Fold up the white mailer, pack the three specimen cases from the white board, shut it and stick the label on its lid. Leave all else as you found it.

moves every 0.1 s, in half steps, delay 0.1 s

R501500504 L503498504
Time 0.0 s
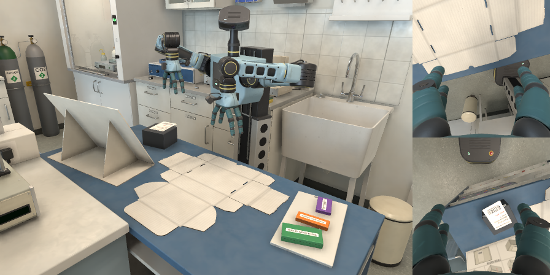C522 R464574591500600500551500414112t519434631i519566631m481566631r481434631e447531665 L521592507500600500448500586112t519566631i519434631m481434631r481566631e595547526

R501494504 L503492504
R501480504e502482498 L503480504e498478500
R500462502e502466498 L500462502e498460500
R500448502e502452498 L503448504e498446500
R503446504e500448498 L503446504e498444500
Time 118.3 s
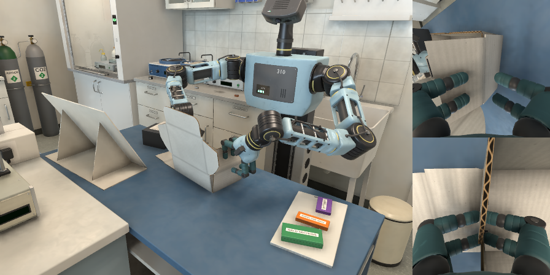C522 R484631505506600505565500424000t519493607i519506606m481509607r481495604e470558577 L521609463459577548550564441034t519525610i519475610m481475609r481525610e616585455

L479514528
Li500499500
hold
L498500504
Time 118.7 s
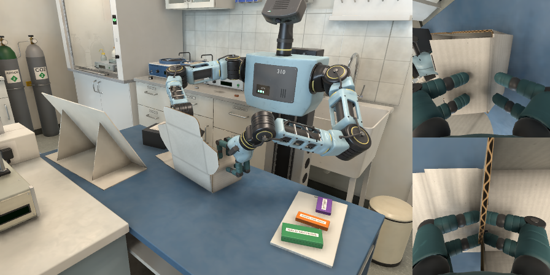C522 R484631505506600505565500424000t519493607i519506606m481509607r481495604e470558577 L518611467459577549550564441033t519525610i519476609m481475609r481525610e614586456

Li500498501m500499501
hold
Li500497501
R501508504501500499500
R501514504
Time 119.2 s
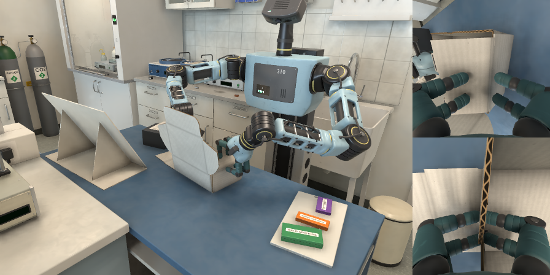C522 R484631505506600505565500424000t519493607i519506606m481509607r481495604e470558577 L518611467458577549550564441033t519525610i519476609m481475609r481525610e614587456

R501518504503500497500e503502486
R501520504503500497500 Lm500499501
R501518501503500497500
R503514503 Li500498501
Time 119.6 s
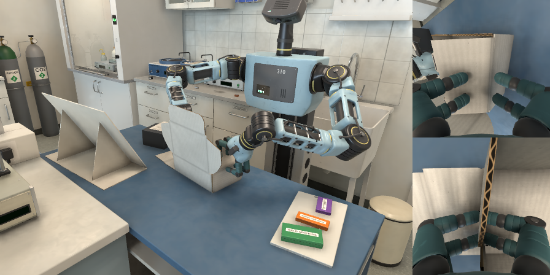C522 R484633506507600506565500424000t519493607i519506606m481509606r481495604e470558576 L518611467458577549550564441034t519525610i519475609m481475609r481525610e613587456

Rt500506495i500494498
Lm500499501
Li500498501
hold
L498502504
R503512503 L494512508501500501500m500498501
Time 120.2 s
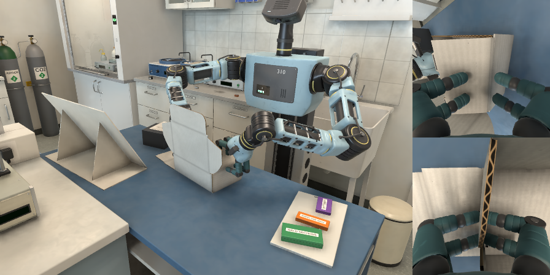C522 R484633505507600506565500424000t519493607i519506606m481509606r481495604e470558576 L518611467458577549550564441034t519525610i519475609m481475609r481525610e613587456

L491522514503500503500
R503514503499500501500 L494528511504500502500
L497530506504500502500
R501514504 L500528503m500499501
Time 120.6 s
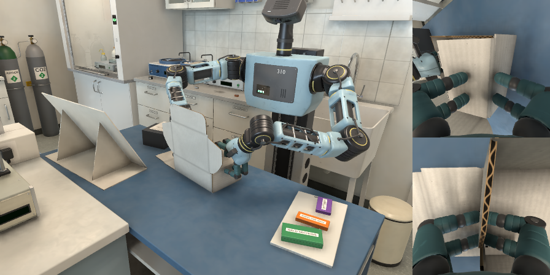C522 R484633505507600505565500424000t519493607i519506606m481509605r481495603e470558576 L517613469458576550549566442035t519525610i519474610m481474610r481525610e613588457

Rm500497500r500504498 L500528500500500500500i500499500
L499528501489500491500i500501500
R503514503503500500500 L499526501478500482500m500501499
L499520501478500482500m500502499
